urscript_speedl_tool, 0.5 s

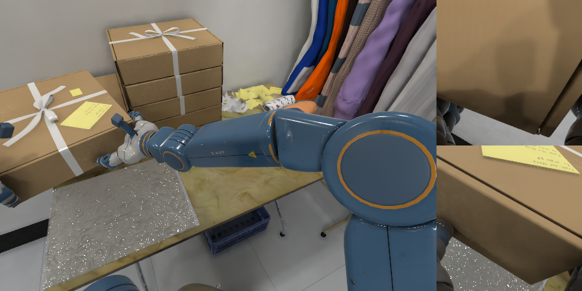R -244 375 390, -82 34 46, 41 -21 89, 107, tips 0 -65 115, 13 66 114, -15 63 117. L -446 350 247, -18 97 15, 83 23 -50, 91, tips 0 59 116, 1 -52 116, -18 -57 118. Camera 693, 0 71 70, 100 0 0

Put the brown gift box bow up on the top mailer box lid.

speedl(in_tool([0.032, 0.054, 0.144, -0.18, -0.06, 0.06]), a=5) # right
rq_move(50) # right
set_thumb([0.000, 0.000, 0.000]) # right
set_index([0.000, 0.000, 0.000]) # right
set_middle([0.000, 0.000, 0.000]) # right
speedl(in_tool([0.052, -0.188, 0.056, -0.01, 0.05, 0.21]), a=5) # left
rq_move(58) # left
set_thumb([0.000, 0.000, 0.000]) # left
set_index([0.001, -0.007, 0.003]) # left
set_middle([0.000, 0.000, 0.000]) # left
